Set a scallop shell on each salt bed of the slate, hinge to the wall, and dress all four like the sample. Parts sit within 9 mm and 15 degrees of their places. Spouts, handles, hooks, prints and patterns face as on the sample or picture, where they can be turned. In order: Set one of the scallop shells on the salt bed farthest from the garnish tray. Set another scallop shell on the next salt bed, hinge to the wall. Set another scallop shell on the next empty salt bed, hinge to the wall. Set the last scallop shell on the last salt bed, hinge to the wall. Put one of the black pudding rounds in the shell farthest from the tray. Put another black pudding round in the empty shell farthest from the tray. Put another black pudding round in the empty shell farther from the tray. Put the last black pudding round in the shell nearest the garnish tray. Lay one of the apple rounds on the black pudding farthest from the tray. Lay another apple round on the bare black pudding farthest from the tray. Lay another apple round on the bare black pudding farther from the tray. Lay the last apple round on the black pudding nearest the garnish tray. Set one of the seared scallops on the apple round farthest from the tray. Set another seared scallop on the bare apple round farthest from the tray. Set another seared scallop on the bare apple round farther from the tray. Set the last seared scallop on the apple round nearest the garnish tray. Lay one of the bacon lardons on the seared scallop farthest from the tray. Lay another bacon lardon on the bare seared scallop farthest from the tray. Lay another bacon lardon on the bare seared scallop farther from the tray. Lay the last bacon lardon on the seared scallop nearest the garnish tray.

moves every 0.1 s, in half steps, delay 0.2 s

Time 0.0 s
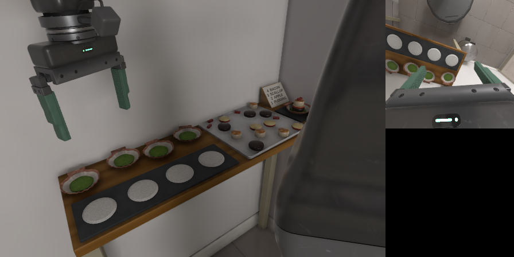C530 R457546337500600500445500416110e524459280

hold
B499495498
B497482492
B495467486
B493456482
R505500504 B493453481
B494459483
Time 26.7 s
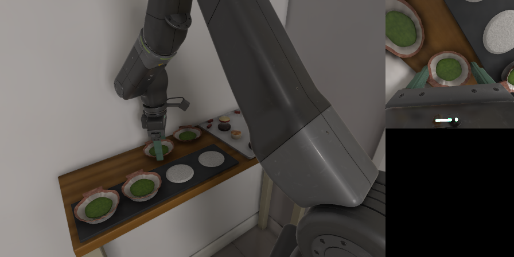C530 R469608406500600500503500400093e500485348

R545492429500504500500
R550496422500504500500
R547498423498504499500
R541498434498504499500
R534498448
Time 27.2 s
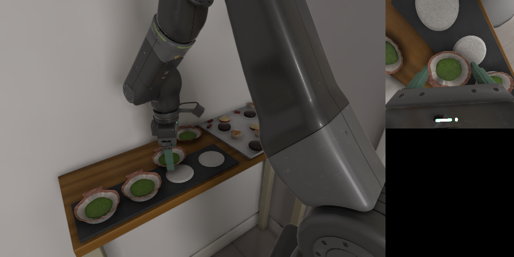C530 R480606389500600500499500400093e507476338

R523498463
R514498477
R508500490
R503500497
hold
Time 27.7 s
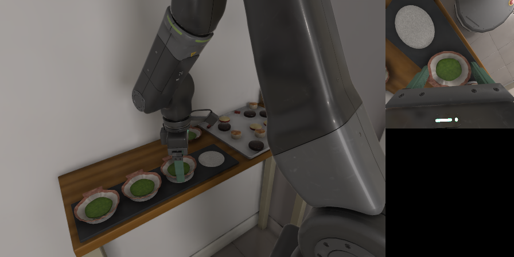C530 R486606378500600500498500400093e511471332

R501498498
hold
R501502498
R501506498
hold
R503502499500500500514
hold
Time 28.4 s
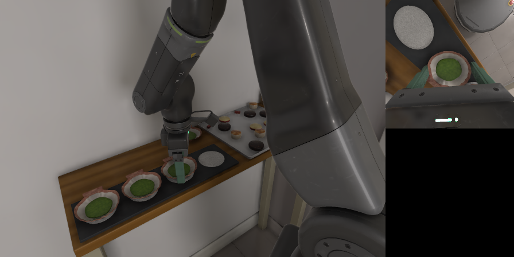C530 R486607378500600500498500400093e511472332

hold
hold
R501496498
R501486498
R501474503
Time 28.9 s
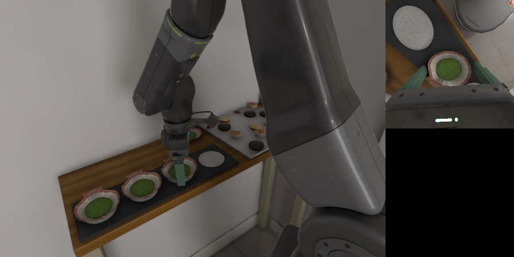C530 R487607378500600499498499400107e511472332

R502462520
R505458542502502501474
R508468570500506500500
R509480592500512500500
R510490602500520500511
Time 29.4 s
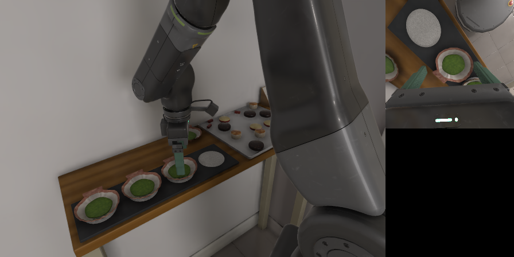C530 R487600383500600500497500400107e515470330

R509496604500522500500
R509500604501524498500
R510502601503524499500
R509504587502524501500
R508506570502522501500
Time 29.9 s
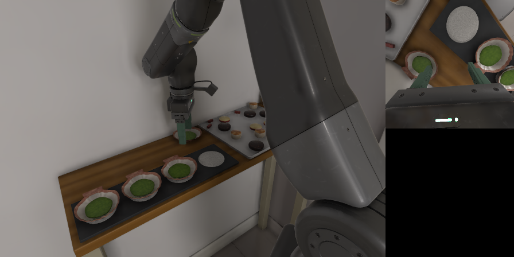C530 R489597410500600499480499402085e514477346

R506510546502520501500
R502512524500516500500
R501506509
R499500502502502501500
hold
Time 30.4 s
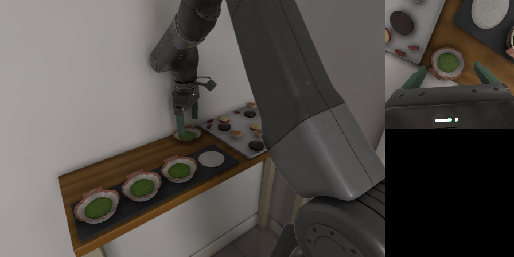C530 R491600427500600499461499408108e513485357

hold
hold
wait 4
R499516496500502500500
R499532496
R501538498
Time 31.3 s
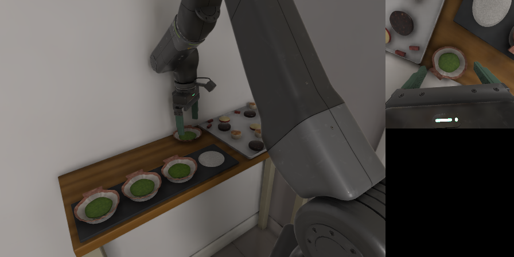C530 R491600428500600500460500408108e513485357

R501534498
R501526496
R501514498
R501504498
hold
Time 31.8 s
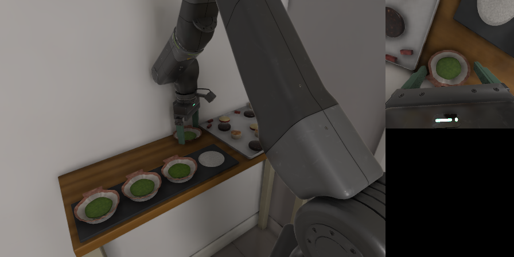C530 R491609428500600500460500409108e510489361

R501498498500500500485
hold
hold
hold
hold
hold
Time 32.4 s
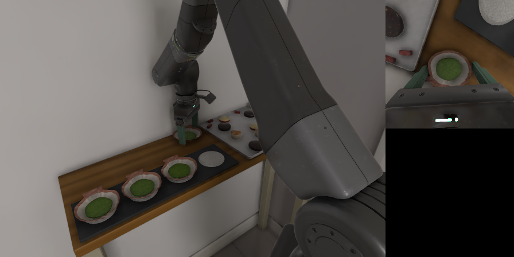C530 R491610428500600500460500409093e510489362

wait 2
R502492494
R504484489
R512480477500496500500
R521482463500488500500
R529486446500478500500
R533490433500470500500
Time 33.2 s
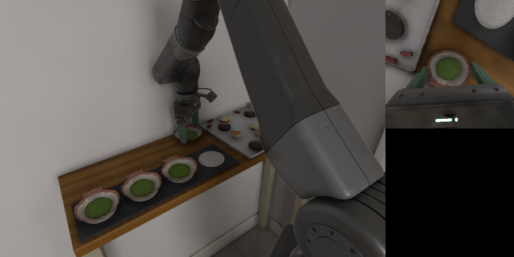C530 R492608426500600500461499408093e511487359

R536494425500464500500
R537498426500464500500
R537498428500470500500
R538498431500478500500
R535498440500488500500
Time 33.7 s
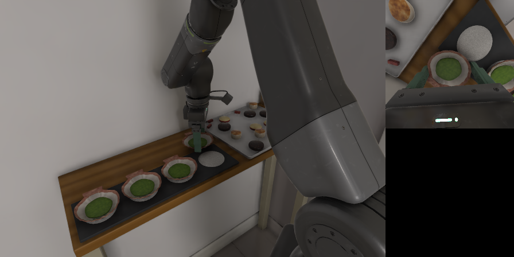C530 R501606408500600500488500401093e517478349

R529498451
R520498467
R513500479
R506500489
hold
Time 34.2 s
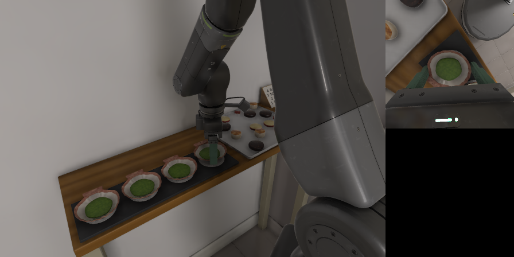C530 R509606394500600500498500400093e521472341

R501498498
hold
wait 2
R501502498
R501506498
R501506498
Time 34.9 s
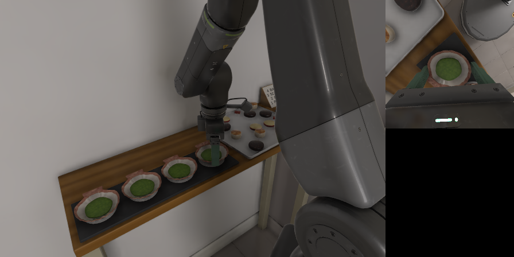C530 R510606393500600500498500400093e522472341

R501502498500498500516
hold
hold
hold
hold
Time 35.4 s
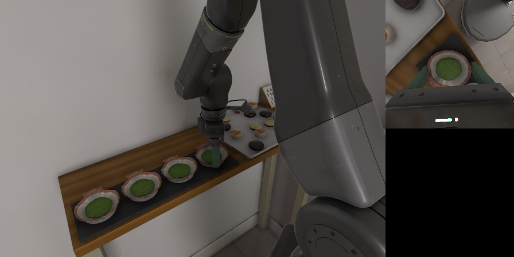C530 R510607393500600499499499400097e521472342

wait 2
R501486498
R503474499
R521464507
R539462515500502500460
R545472517500510500460
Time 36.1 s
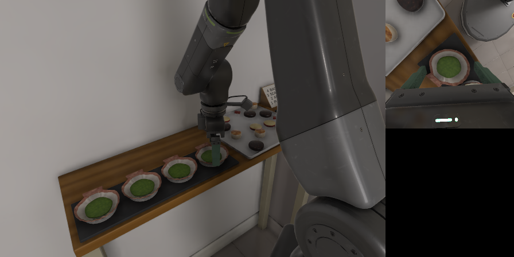C530 R511604393500600499499499400109e522471340

R544486515501520498460
R542494514501528498500
R539496515502534501469
R539498515500536500500
R542498514500534500500
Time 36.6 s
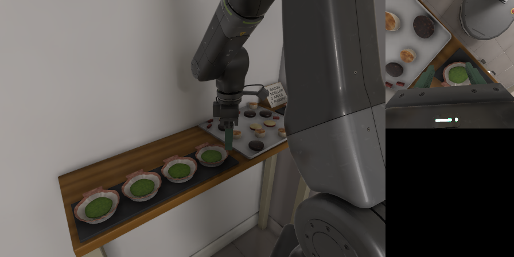C530 R522598398500600500482500402069e529469338

R542500514501534498500
R541500516501536498500
R539500515500536500500
R540500513500534500500
R540502513500534500500
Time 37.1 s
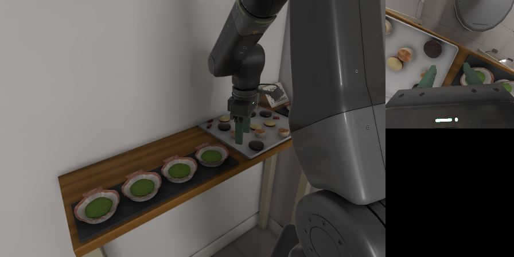C530 R533598403500600500450500413061e534470342

R540504513500536500500
R534506511501536498500
R527508509501534498500
R517508506500530500500
R510508501500524500500
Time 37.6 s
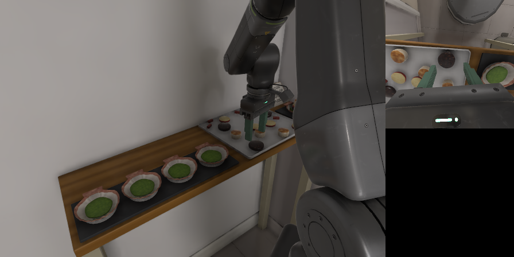C530 R544600407500600500424500434061e538471346

R503504499
R499500497502504501500
hold
hold
R498514499
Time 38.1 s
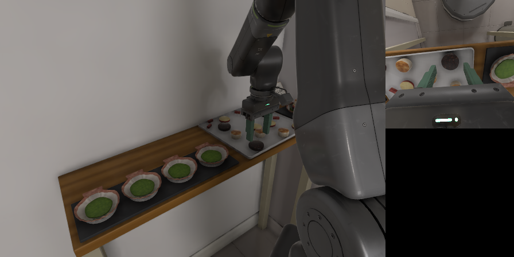C530 R545601407499600500416500446061e539472348

R496530499
R496536499
R498532499
R498520499
R499512497
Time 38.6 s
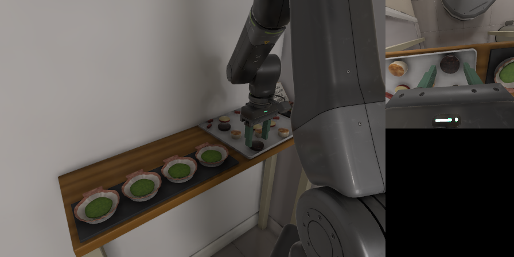C530 R545608408499600500416500446061e538474352

hold
hold
R501498498501500498479
hold
R499498497500500500500
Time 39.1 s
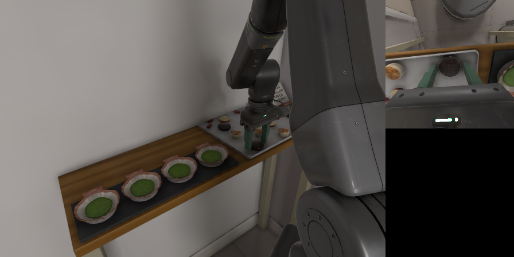C530 R545610408500600500416500446061e538476354

hold
hold
hold
R501498498
R501486498
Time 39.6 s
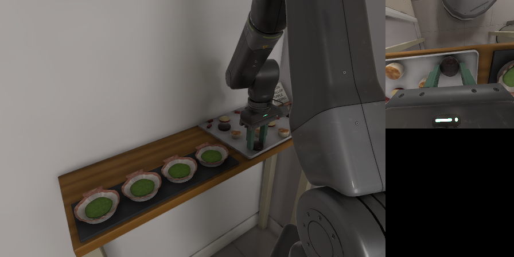C530 R545610408500600500416500446042e537476354

R499472497
R488454492
R473444485
R448450468
R421466452
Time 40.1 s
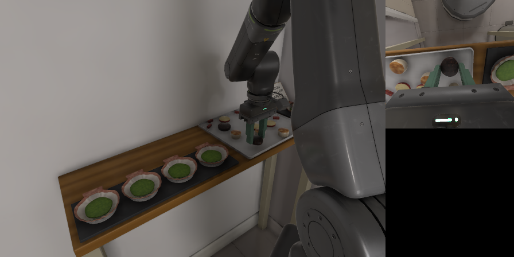C530 R544605407500600500416500446041e538473350

R406480447
R402490446
R403498444
R403500444
R403500444
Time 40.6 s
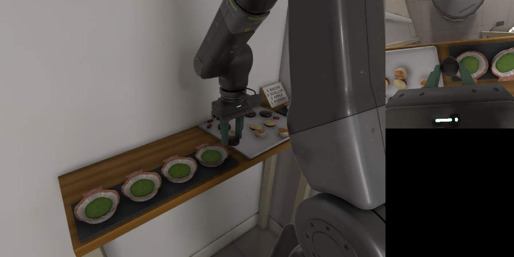C530 R520596394501600500416501446041e531467336

R403498444
R403500444
R403500444
R402500446
R402500446
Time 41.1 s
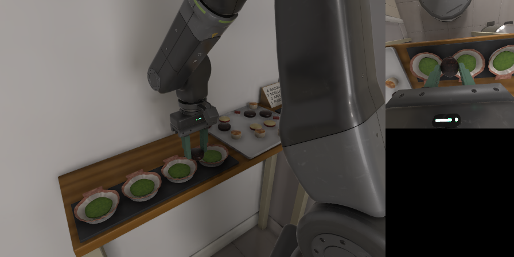C530 R494596380501600500416501446041e521466327

R402500446
R403500444
R402500446
R404500447
R404500447
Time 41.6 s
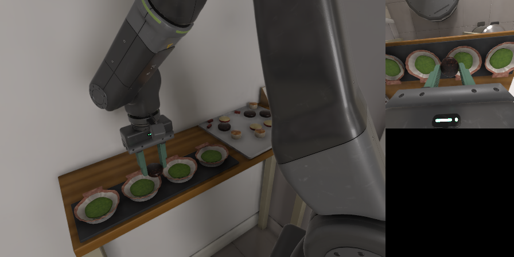C530 R467596365501600500416501446041e510468320

R404502447
R417506453
R432508463
R456510475
R476512483
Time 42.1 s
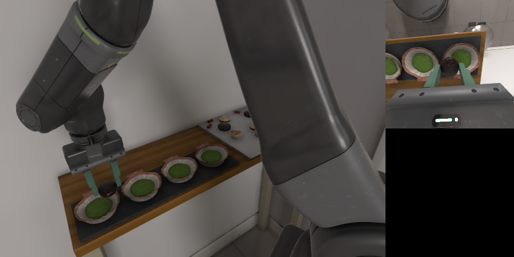C530 R442597351501600500416501446041e498473315

R492506493
hold
hold
R502500501
hold
R502506501
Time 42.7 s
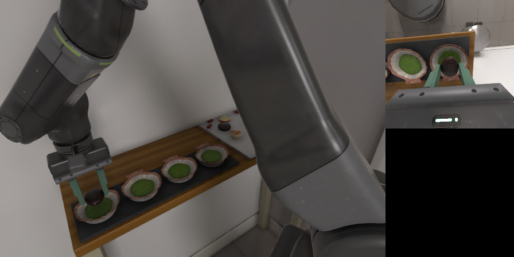C530 R437599348500600500416500446041e493475313

R502518501
R502526501
R502524501
R504518499
R503512499
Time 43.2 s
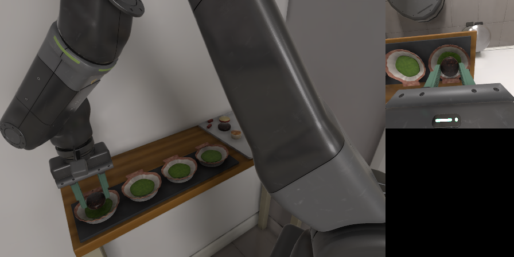C530 R437603349500600500416500446041e491477314

R502506501500500500512
hold
hold
hold
R503492499
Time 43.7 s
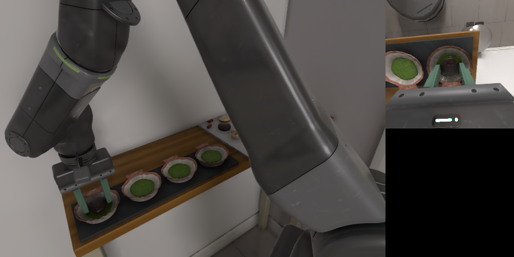C530 R437606349500600500416500446051e489478315

R503480499
R510470508
R525466525
R547470549500500500508
R566480568
